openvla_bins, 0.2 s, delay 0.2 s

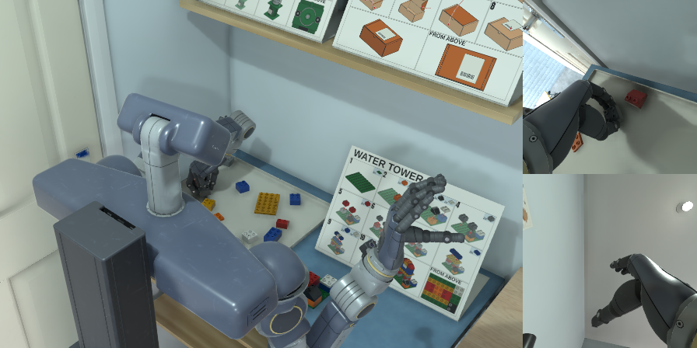R 313 61 1126, 91 -29 -30, -40 -83 -39, 96, tips 15 -12 123, 21 106 124, 4 106 125, -13 107 122, -28 104 102. L -173 41 2018, -1 81 58, 95 -18 26, 25, tips 15 -26 124, 23 -67 126, 7 -67 125, -10 -42 57, -22 -42 51. Base. Camera 1229, 1 -82 -58

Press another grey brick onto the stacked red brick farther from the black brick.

128 128 128 128 128 128 255 128 128 128 128 128 128 128 128 128 128 128 128 128 128 128 143 126 100 128 142 137 27 128 128 128 128 128 128 128 128 128 128 128 128 128 128 128 128 128 128
